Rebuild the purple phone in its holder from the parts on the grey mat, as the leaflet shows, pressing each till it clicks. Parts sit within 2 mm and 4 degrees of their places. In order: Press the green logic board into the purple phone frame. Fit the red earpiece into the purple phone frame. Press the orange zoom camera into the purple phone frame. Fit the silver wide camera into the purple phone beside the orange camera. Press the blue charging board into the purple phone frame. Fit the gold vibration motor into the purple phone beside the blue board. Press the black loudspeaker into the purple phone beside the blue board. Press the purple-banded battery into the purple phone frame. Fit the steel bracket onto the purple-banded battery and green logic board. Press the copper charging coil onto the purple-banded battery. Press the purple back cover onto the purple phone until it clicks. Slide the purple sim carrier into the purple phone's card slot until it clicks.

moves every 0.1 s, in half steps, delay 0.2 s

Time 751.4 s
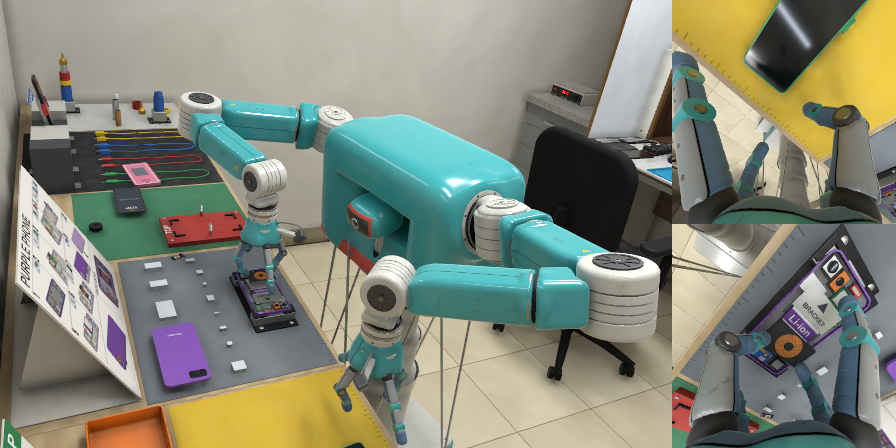C527 R474668513500600500409500458042t500472623i576500622m500527622r415500617e430604569 L529662419500600500410500456057t500535623i596500608m500465623r408500612e597592400

R500504500
R502508501
R502510501
R502510501502500501500
R500510500
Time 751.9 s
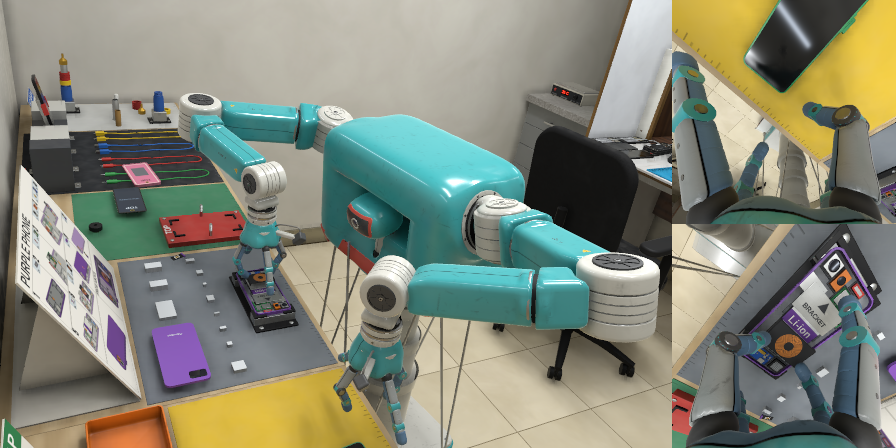C527 R474670512500600500409500458042t500472623i576500622m500527622r415500617e430606569 L529662419500600500410500456057t500535623i596500608m500465623r408500612e597592400

R500508500
R502508501
R502508501
R502510501
R502510501
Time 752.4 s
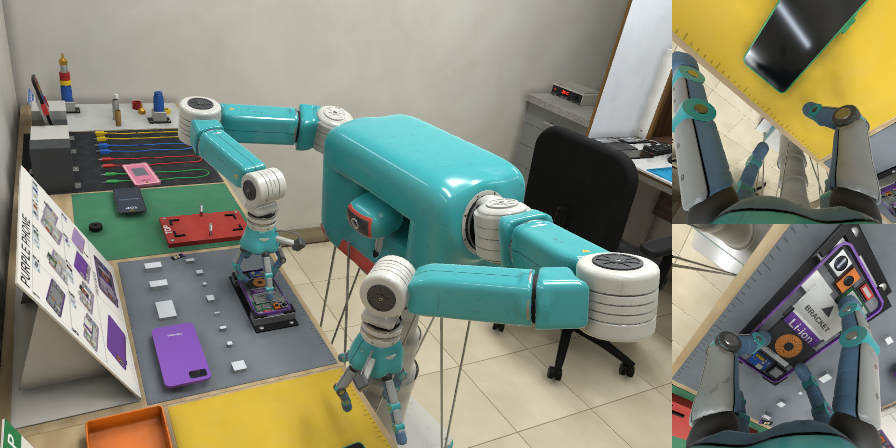C527 R474673512500600500409500458042t500472623i576500622m500527622r415500617e430608568 L529662419500600500410500456057t500535623i596500608m500465623r408500612e597592400

R502510501
R502514501
R502518501
R502522501
R502526501
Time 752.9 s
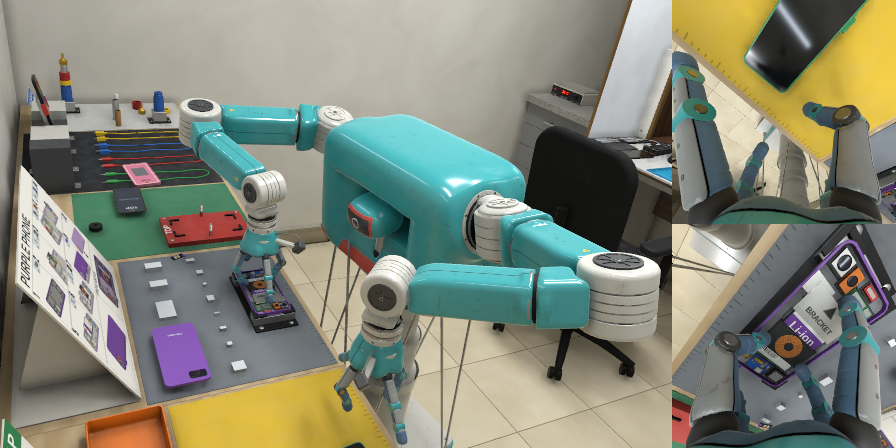C527 R474674512499600500409499458042t500472622i576500622m500527622r415500617e430608568 L529662419500600500410500456057t500535623i596500608m500465623r408500612e597592400

R500498500
hold
hold
hold
hold
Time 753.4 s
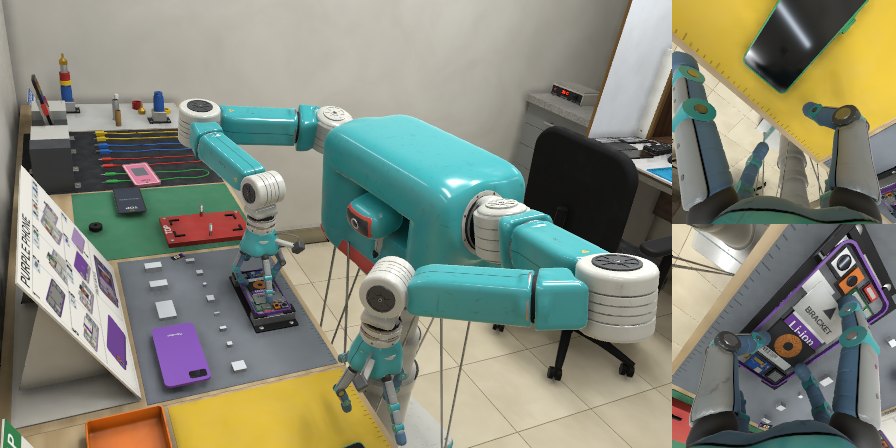C527 R474674512500600500409500458042t500472622i576500622m500527622r415500617e430608568 L529662419500600500410500456057t500535623i596500608m500465623r408500612e597592400

hold
R502498501m500491497
Rt500500499i506500497m500499499r497500498
R502496501t500487501i512500493m500513501r496500497
R502494501t500479501i517500489m500522501r491500493
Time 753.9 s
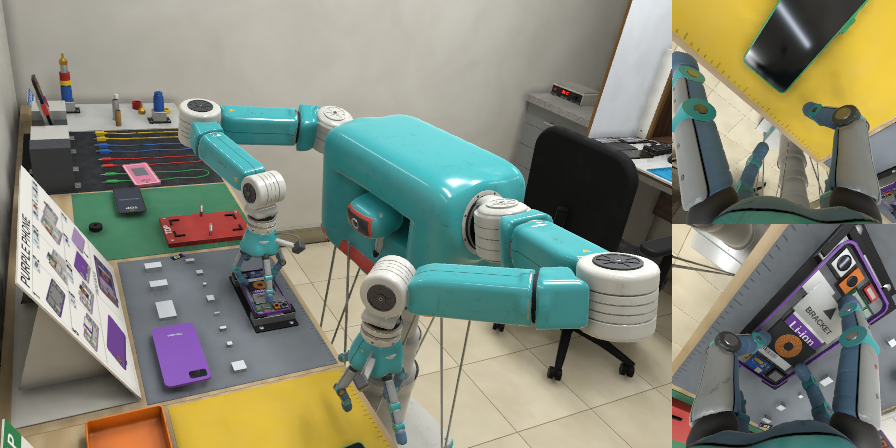C527 R474674512500600500409500458042t500472622i577500621m500527622r414500617e430608568 L529662419500600500410500456057t500535623i596500608m500465623r408500612e597592400

R501484498t500478501i514500490m500521501
R499474492t500487500m500514500
R484466467t500496500i504500496
R472466439i503500497r497500497
R460476411r498500498
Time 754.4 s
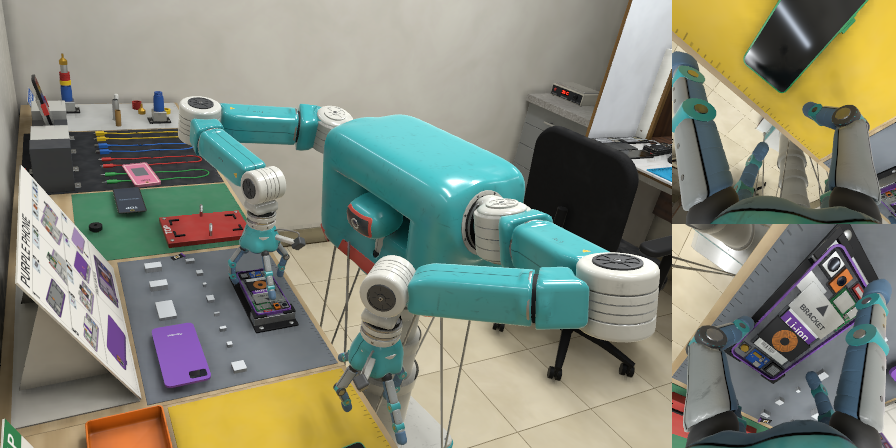C527 R473670509500600500409500458086t500450623i593500611m500549623r406500610e431606567 L529662419500600500410500456057t500535623i596500608m500465623r408500612e597592400

R451488392498502499500r498500498
R447496384r497500497
R447496384
R450496391
R454498402
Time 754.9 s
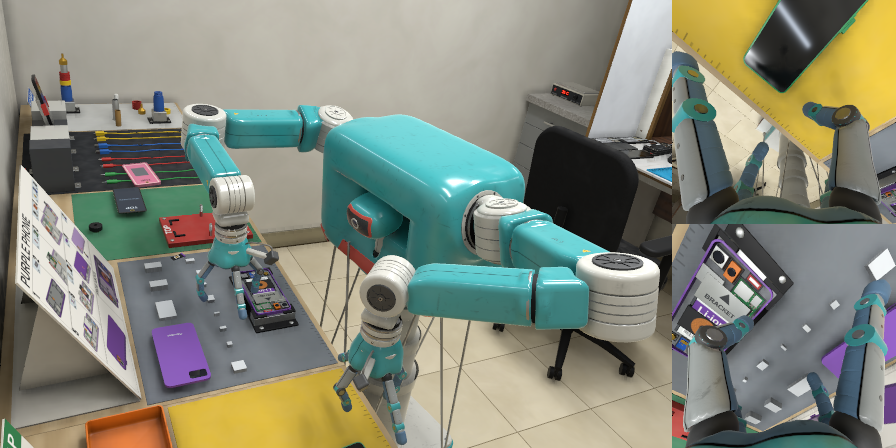C527 R460667481501600501409501459087t500450623i593500611m500550623r406500610e438607550 L529662419500600500410500456057t500535623i596500608m500465623r408500612e597592400

R461500416
R468504428
R474512443
R482518460
R489520478
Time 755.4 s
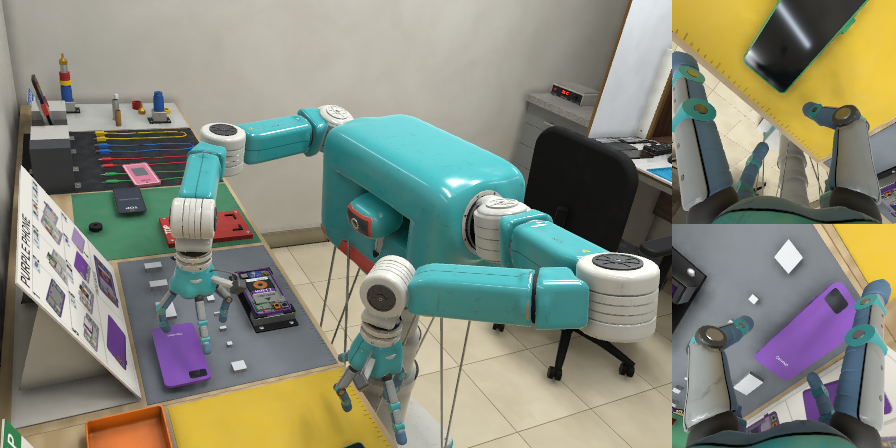C527 R450669459501600501409501459087t500450623i593500611m500550623r406500610e452610531 L529662419500600500410500456057t500535623i596500608m500465623r408500612e597592400

R496516492
R500508500
hold
R502498501
hold
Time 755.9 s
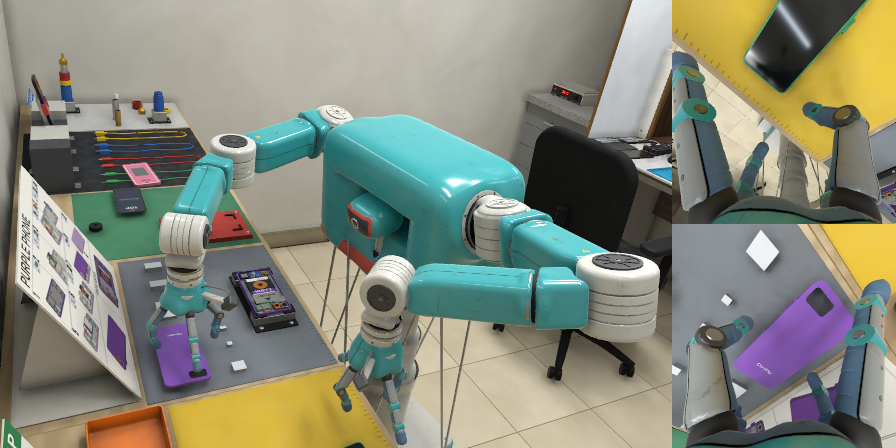C527 R448672456500600500409500459087t500450623i593500611m500550623r406500610e456613528 L529662419500600500410500456057t500535623i596500608m500465623r408500612e597592400

hold
R496504499
R492510497
R491516496
R492518497
R494514498
R498510499
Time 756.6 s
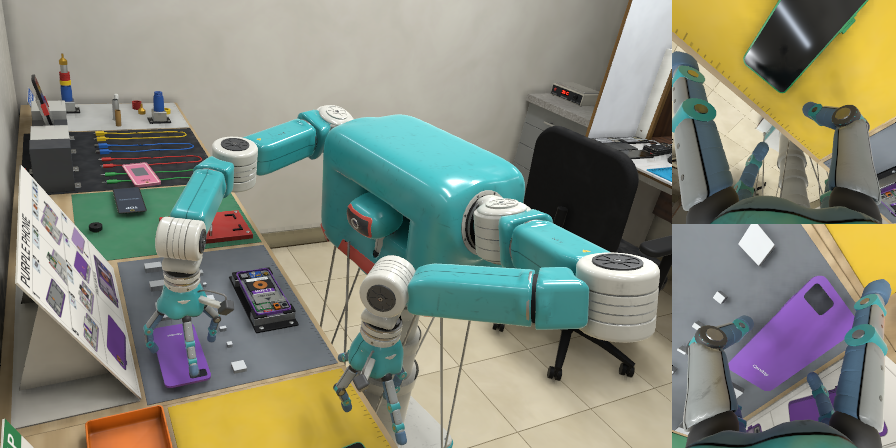C527 R447676456500600500409500459087t500450623i593500611m500550623r406500610e458615527 L529662419500600500410500456057t500535623i596500608m500465623r408500612e597592400

hold
hold
hold
Rt500504500m500495500r498500498
hold
Rm500495500
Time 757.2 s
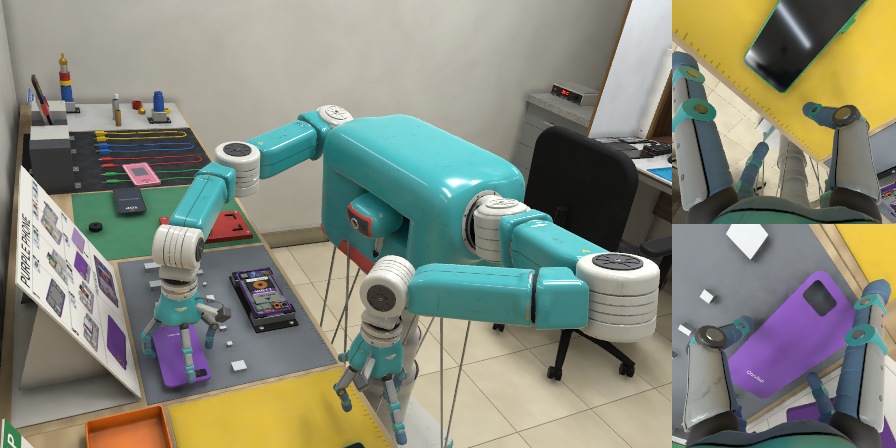C527 R446678455500600500409500459085t500451624i593500611m500549623r406500610e459616526 L529662419500600500410500456057t500535623i596500608m500465623r408500612e597592400

Rt500503500m500495500
Rm500495500
Rt500504500m500495500
Rt500505500m500495500
Rt500500499m500499500
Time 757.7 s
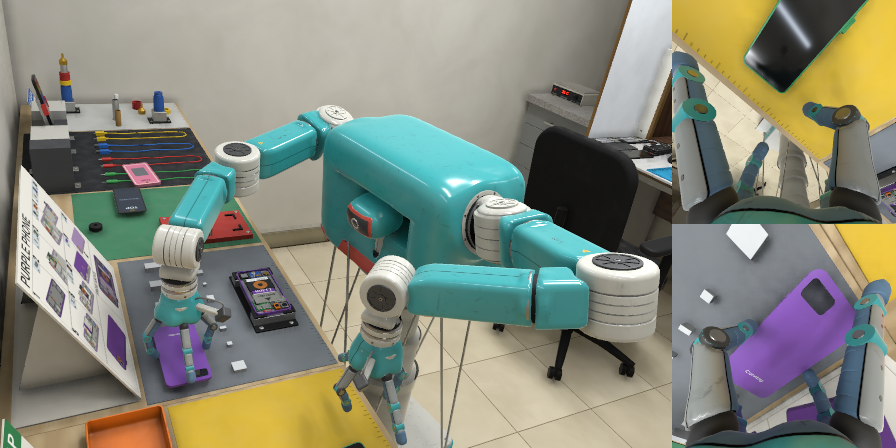C527 R446678455500600500409500459073t500456624i593500611m500542623r406500611e459616526 L529662419500600500410500456057t500535623i596500608m500465623r408500612e597592400

Rt500503499i503500498m500495499r498500498
Rt500506499i501500499m500491499r500500499
Rt500507499i498500501m500490498r502500501
Rt500508499i496500503m500489498r502500502
Rt500507499i495500504m500489498r502500502
Rt500508499i495500504m500488498r502500502
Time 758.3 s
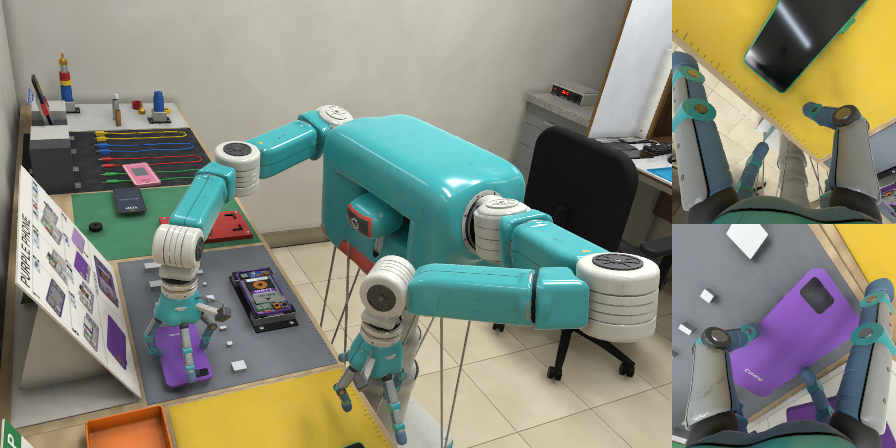C527 R446678455500600500409500459063t500460623i593500611m500537622r410500614e459616526 L529662419500600500410500456057t500535623i596500608m500465623r408500612e597592400

Rt500509499i494500504m500487498r503500502
R502492501i494500504m500487497r503500502
R502480501i494500504r502500501
R503458507i494500503e486472510
R507438517i495500503r499500499e470460525
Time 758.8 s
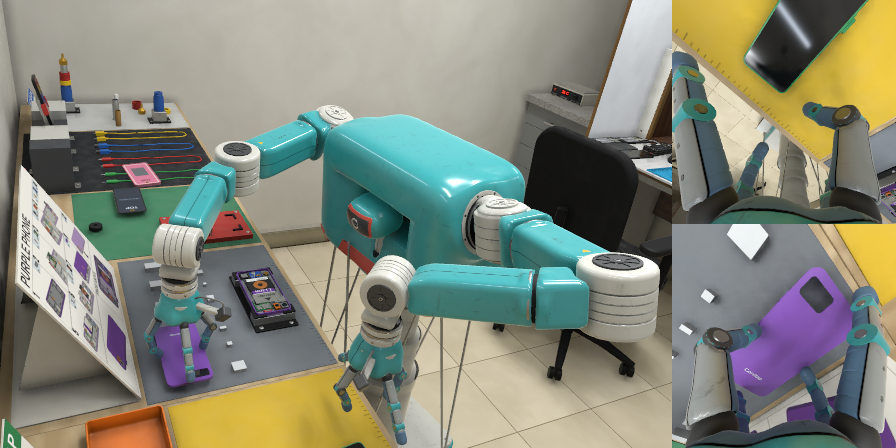C527 R446677455500600500409500459063t500460623i585500617m500537623r415500618e458615526 L529662419500600500410500456057t500535623i596500608m500465623r408500612e597592400

R513436536i496500502e452460544
R523452561i495500502r497500498e437466565
R528468578
R534482597
R542492610500500500500
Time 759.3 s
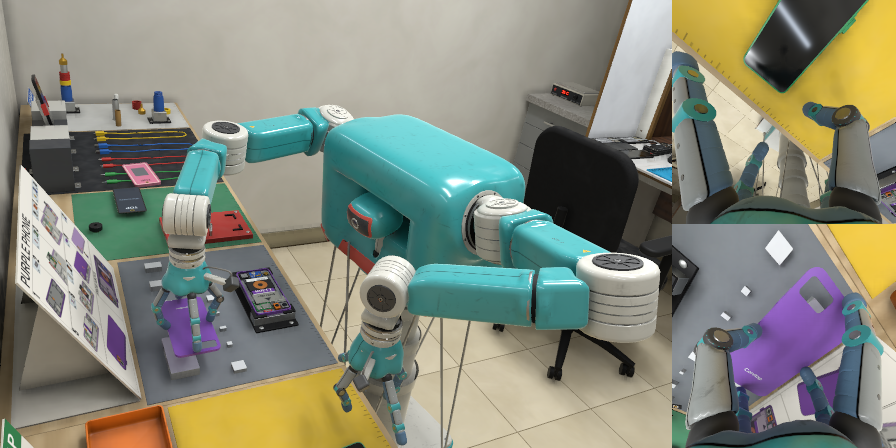C527 R449664465500600500409500459063t500460623i577500621m500537623r419500620e445606539 L529662419500600500410500456057t500535623i596500608m500465623r408500612e597592400

R544498614
R542500613
R540500607e471490575
R536500594
R531500581
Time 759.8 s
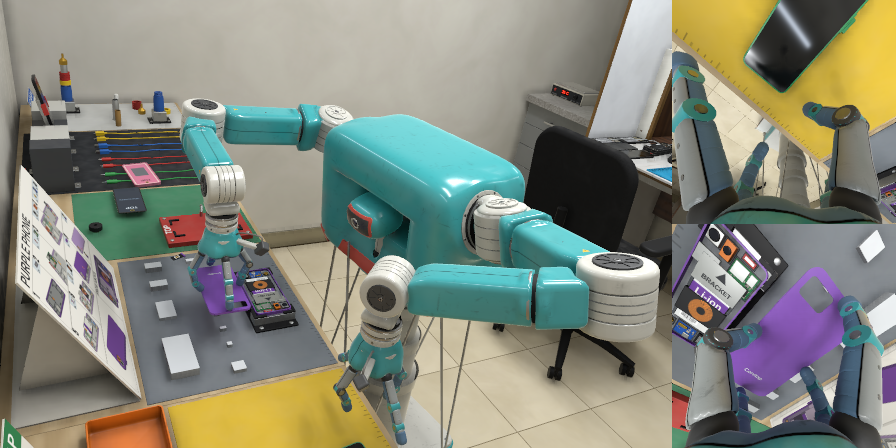C527 R459663494499600499409499459063t500460623i575500622m500537623r418500620e432603563 L529662419500600500410500456057t500535623i596500608m500465623r408500612e597592400

R528502568
R521506557
R516508543
R510510527
R506512512
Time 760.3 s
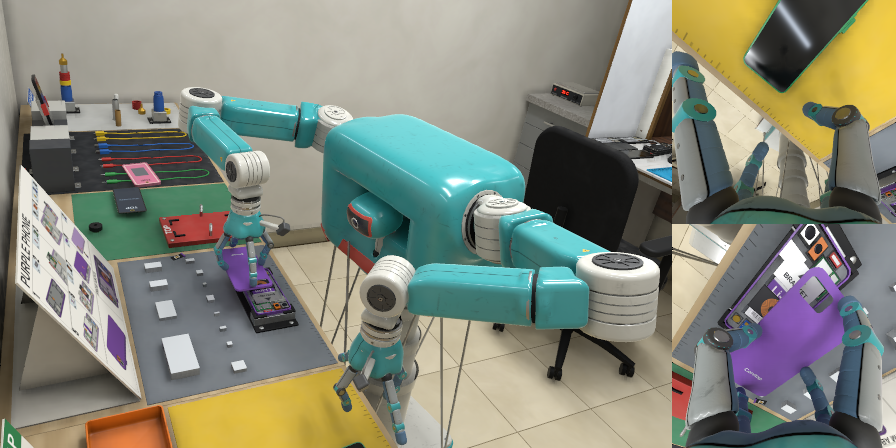C527 R466664513500600499409499459063t500460623i575500622m500537623r418500619e429603575 L529662419500600500410500456057t500535623i596500608m500465623r408500612e597592400

R504508505
hold
hold
hold
hold
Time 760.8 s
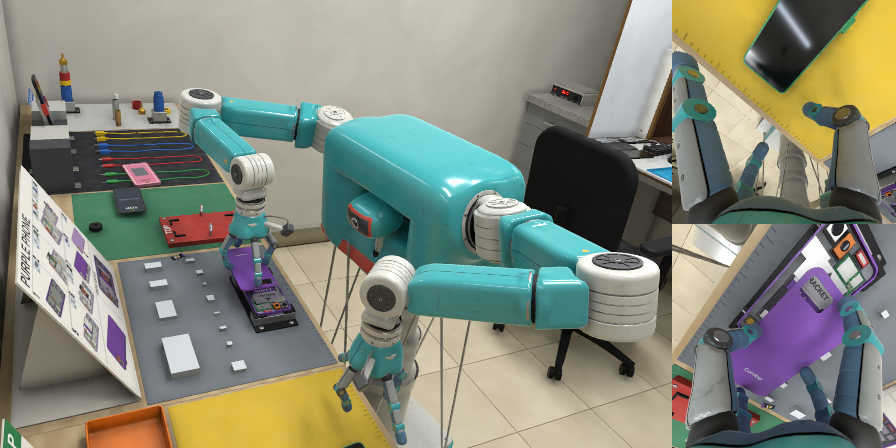C527 R468667516500600500409500459063t500460623i575500622m500537623r418500619e429604576 L529662419500600500410500456057t500535623i596500608m500465623r408500612e597592400

R510498490500502500500
R521500478
R531500470
R532502469
R531508470
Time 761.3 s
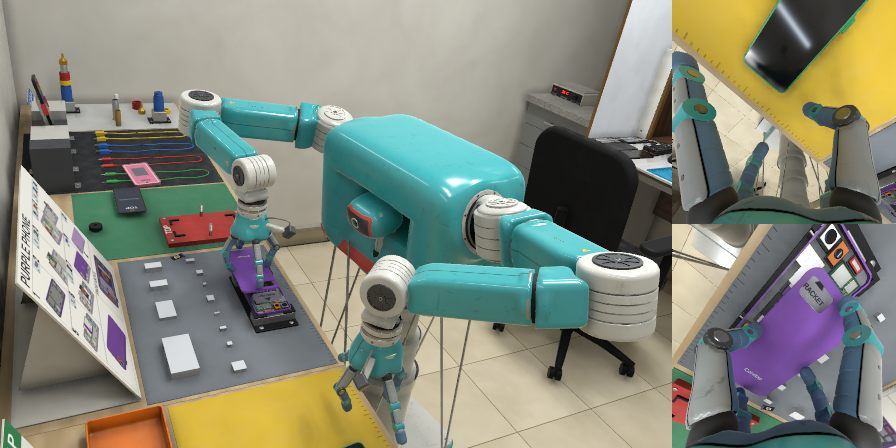C527 R470667512500600500408500460063t500460623i575500622m500537623r418500619e430605570 L529662419500600500410500456057t500535623i596500608m500465623r408500612e597592400

R528514474
R516516484500502500500
R506516495
R503510500
hold
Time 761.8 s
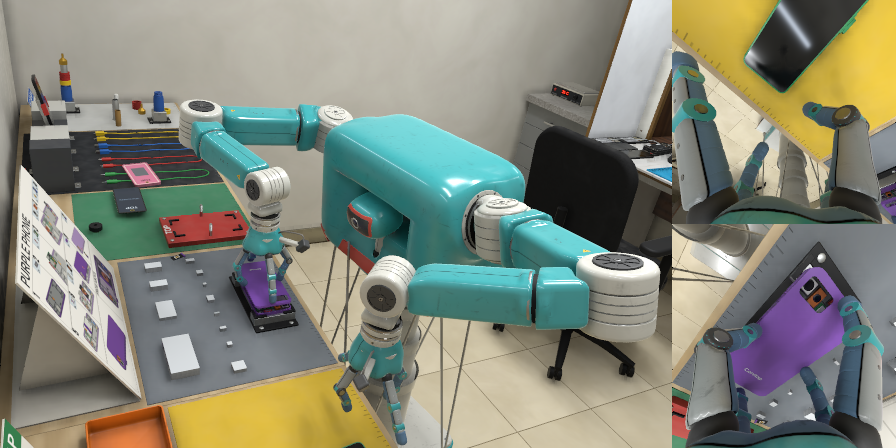C527 R476671506500600500408500460063t500460623i575500622m500537623r417500619e432608562 L529662419500600500410500456057t500535623i596500608m500465623r408500612e597592400

hold
hold
R500498503
R502500504500498500500
R502502504
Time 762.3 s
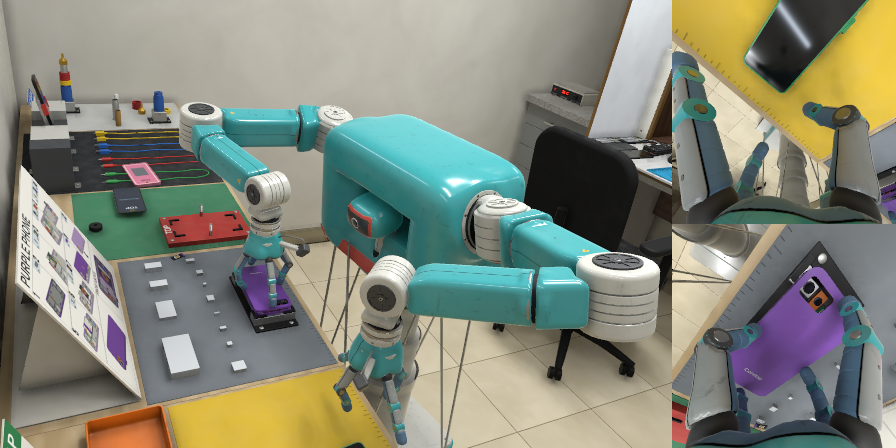C527 R477672506500600500408500460063t500460623i575500622m500537623r417500619e432608562 L529662419500600500410500456057t500535623i596500608m500465623r408500612e597592400

R500506503
R502508501
R502510501
R502510501
R502514501
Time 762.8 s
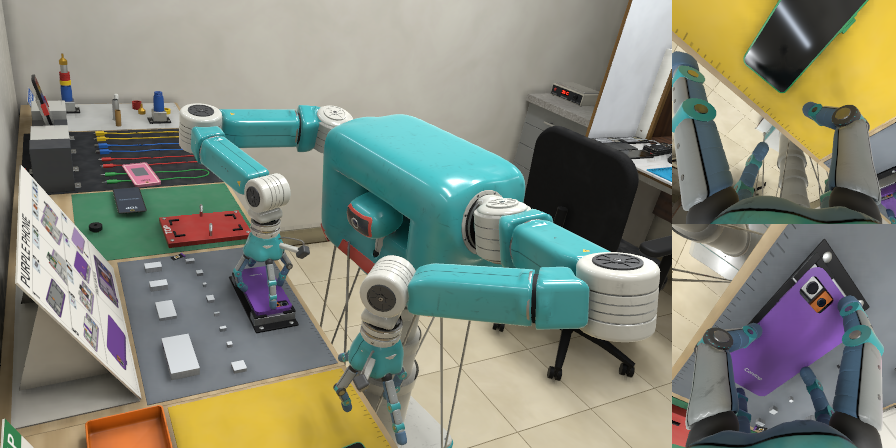C527 R477673506500600500409500460063t500460623i575500622m500537623r417500619e432610562 L529662419500600500410500456057t500535623i596500608m500465623r408500612e597592400

R500520500
R502522501e501506496
R502524501e502506494
R500498500e500506500
hold
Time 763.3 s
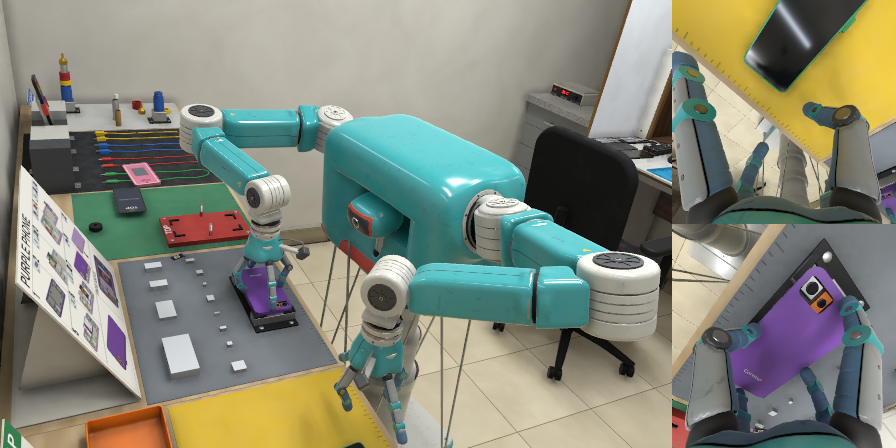C527 R477674506500600499409500460063t500460622i575500622m500537622r417500619e432609562 L529662419500600500410500456057t500535623i596500608m500465623r408500612e597592400

hold
hold
hold
hold
Rt500508499i501500500m500488498r497500498
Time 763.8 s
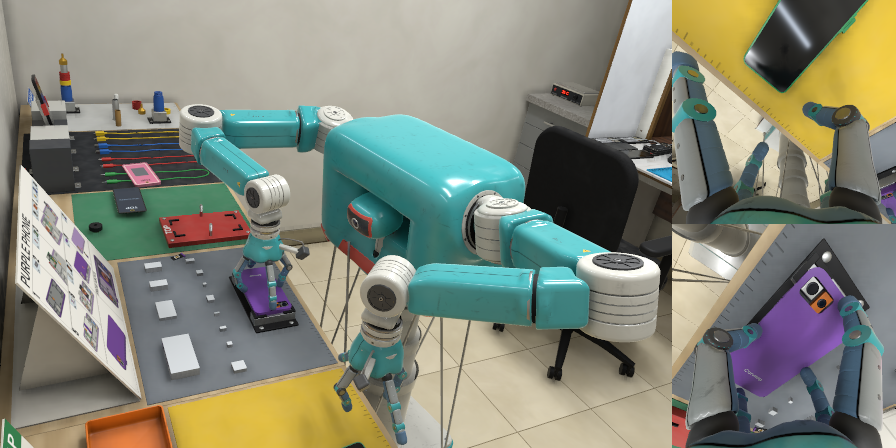C527 R477674506500600500409500460063t500461623i576500622m500537622r417500619e432610562 L529662419500600500410500456057t500535623i596500608m500465623r408500612e597592400

R500498503t500503499i508500496m500495499r496500497
R500496503t500496500i515500491m500505501r492500494
R500494503t500492500m500510501r487500490
R499484504t500491500i511500492m500512500
R493474507500502500500t500494500i507500495m500507500
